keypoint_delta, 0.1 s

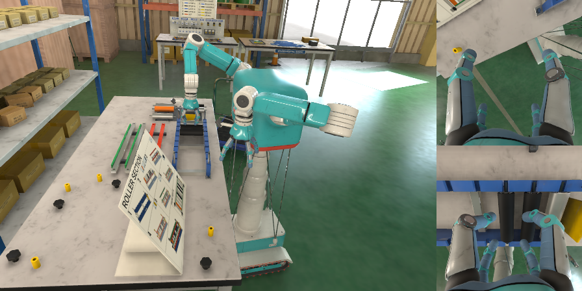R -110 619 1339, 0 100 -1, 65 1 76, 61, tips 0 -37 123, 37 0 123, 0 37 123, -37 0 123. L 108 519 858, 0 100 0, -44 0 90, 126, tips 0 73 123, 73 0 123, 0 -73 123, -73 0 123. Base. Camera 1586, 3 49 87, 100 -6 0

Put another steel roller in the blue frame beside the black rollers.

R476475530497501497504500504t500497500i503500500m500503500r497500500 L500500500 B500500500
